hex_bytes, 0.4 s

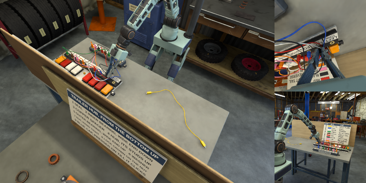R -162 770 696, -44 80 -42, 69 0 -72, 11. Base. Camera 836, 2 81 59, 100 -3 0

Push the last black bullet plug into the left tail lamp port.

8637F885B7FD84F7E7FFF800800800
